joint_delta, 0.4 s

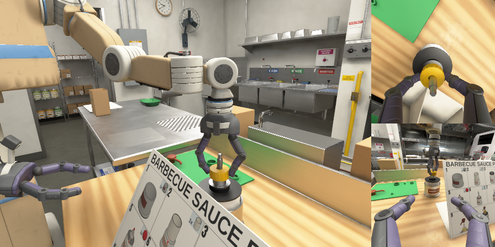R joints 0 -5 -39 77 -21 -4 83, 337 152 203, 47 86 -20, 88 -48 0, 75, tips 0 -46 146, 0 45 146. L joints 48 9 9 41 43 -89 153, 491 436 173, 0 0 -100, 88 47 0, 43, tips 0 29 146, 0 -31 147. Torso joints 745. Camera 806 59 436, -73 63 -28, 66 75 -5

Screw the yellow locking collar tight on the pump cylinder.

R500500500500500500500501t500500500i500500500 L494500506501483505481482t500459478i500557464
